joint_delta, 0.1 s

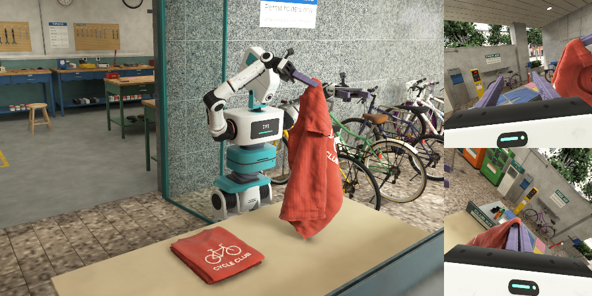R joints 139 34 -85 80 -98 72 10, 588 -143 1518, 93 20 -32, 34 -80 48, 3. L joints 151 51 -126 104 48 -9 -102, 602 137 1455, 82 -56 9, -56 -83 0, 80. Torso joints 387. Base. Camera 1660 -1396 1741, -77 56 -30, 58 81 2

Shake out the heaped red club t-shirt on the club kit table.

R517475498462504520415498 L549533417522513625485500 B500500500
